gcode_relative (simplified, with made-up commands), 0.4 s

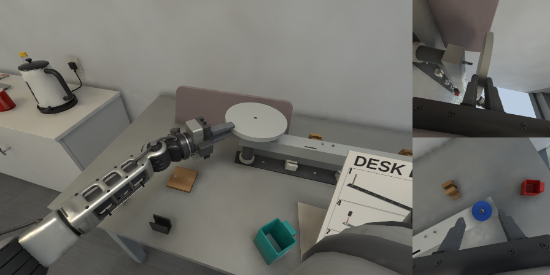R -22 -797 941, 22 -37 -91, -86 -51 0, 62. L 422 -277 930, 1 -100 0, 0 0 100, 14. Base. Head -28 42. Camera 114 -40 1245, 66 -35 -67, -47 -88 0

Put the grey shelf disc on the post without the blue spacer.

T2 G91 G1 X-0.2 Y0.0 Z-10.8 A-0.6 B0.0 C0.0 S0.0
